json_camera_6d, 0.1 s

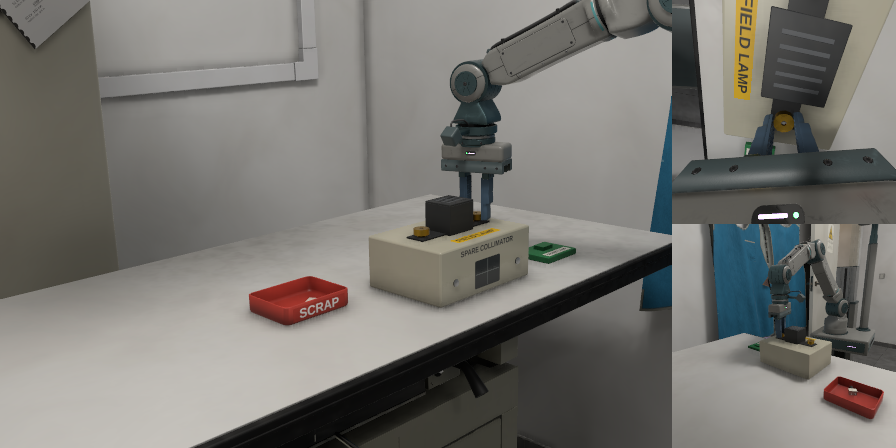R 243 -21 1379, 4 97 24, -84 -10 53, 24. Camera 431, -4 -97 -24
{"arm": {"position": [0.243, -0.021, 1.379], "rotation": [-0.538, 0.229, -0.812, -0.842, -0.097, 0.531], "gripper": 0.024}}

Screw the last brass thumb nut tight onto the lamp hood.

{"arm": {"position": [0.243, -0.021, 1.379], "rotation": [-0.633, 0.216, -0.744, -0.773, -0.123, 0.622], "gripper": 0.015}}
